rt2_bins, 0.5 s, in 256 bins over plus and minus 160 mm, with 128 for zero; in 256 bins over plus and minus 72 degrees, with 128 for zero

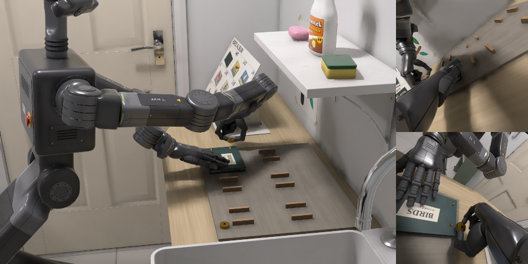R 558 -78 818, 0 0 -100, -77 64 0, 10, tips 18 30 106, 18 63 108, 6 45 63, -10 42 56, -22 41 51. L 384 -179 769, 21 -5 -98, -95 20 -22, 29, tips 56 -104 74, 27 -142 99, 4 -154 102, -18 -143 99, -40 -123 85. Base. Camera -217 -1505 1560, 38 83 -40, 90 -43 -3

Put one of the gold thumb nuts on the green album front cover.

0 121 118 127 128 128 128 255 127 128 128 129 127 127 128 128 128 128 128 128 128 128 128 128 128 128 128 128 128 219 128 128 128 128 124 124 128 128 128 129 127 127 128 128 128 128 128 128
